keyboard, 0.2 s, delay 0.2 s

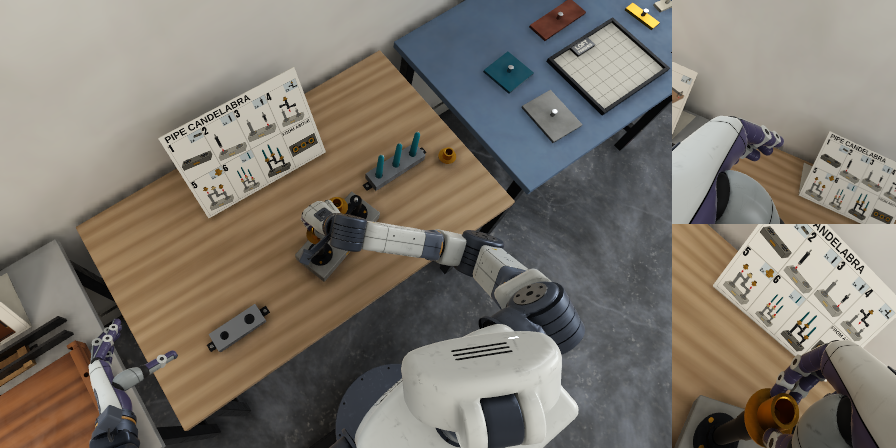R -66 1205 437, 0 100 0, -61 0 79, 24, tips 14 27 124, 24 67 125, 5 66 124, -10 41 57, -22 41 51. L -356 904 123, 38 52 76, 90 0 -44, 96, tips 15 12 123, 21 -106 124, 4 -106 125, -13 -107 122, -28 -104 102. Base. Camera 1435, -2 93 35, 100 2 0

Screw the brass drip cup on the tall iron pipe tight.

R> r1 s1 q24 z10 thumb 1 -2 0 index 0 1 0 middle 0 2 0
